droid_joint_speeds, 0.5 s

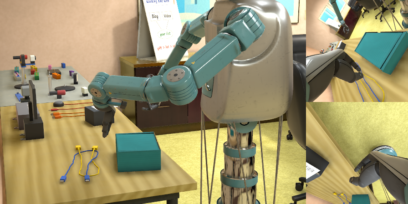R joints 55 73 -118 52 11 58 -118, 364 -534 865, 74 65 -16, -28 7 -96, 12, tips 15 28 125, 15 66 126, 7 44 74. L joints 55 29 -57 71 88 -69 -78, 512 123 922, 16 -4 -99, 19 98 -1, 0, tips 15 -36 124, 16 -58 126, 6 -44 74. Torso joints 396. Base. Camera 410 1787 1416, -4 -97 -23, -100 5 -2

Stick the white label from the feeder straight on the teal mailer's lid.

[-0.10, -0.09, 0.03, -0.28, 0.07, 0.19, -0.02, 0.88, 0.000, 0.000, 0.000, 0.000, 0.000, 0.000, 0.000, 0.000, 0.000, 0.00, 0.00, 0.00, 0.00, 0.00, 0.00, 0.00, 1.00, 0.000, 0.000, 0.000, 0.000, 0.000, 0.000, 0.000, 0.000, 0.000, 0.000, 0.000, 0.000, 0.000]
